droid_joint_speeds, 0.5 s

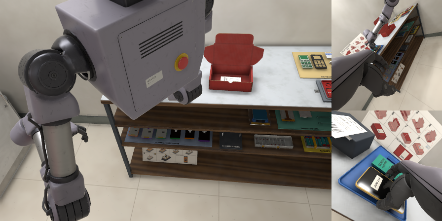R joints -1 -2 75 -36 -53 65, 445 -326 37, 0 1 -100, 66 -75 0, 68, tips 14 5 124, 24 87 125, 5 87 125, -12 41 58, -27 38 54. L joints -22 20 129 59 -89 -66, 267 201 173, 1 -11 -99, -11 99 -11, 50, tips 15 -15 124, 23 -79 125, 5 -79 125, -11 -40 66, -27 -38 59. Torso joints 673. Base. Camera -496 321 987, 56 -42 -71, -67 -74 -9

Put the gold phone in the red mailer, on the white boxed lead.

[-0.32, 0.30, 0.73, 0.39, -0.39, -0.19, 0.45, 0.000, 0.000, 0.000, 0.000, 0.000, 0.000, 0.000, 0.000, 0.000, 0.000, 0.002, -0.003, 0.000, 0.002, -0.002, 0.00, 0.00, 0.00, 0.00, 0.00, 0.00, 0.48, 0.000, 0.000, 0.000, 0.000, 0.000, 0.000, 0.000, 0.000, 0.000, 0.000, 0.000, 0.000, 0.000, 0.000, 0.000, 0.000, 0.000, 0.000, 0.000]
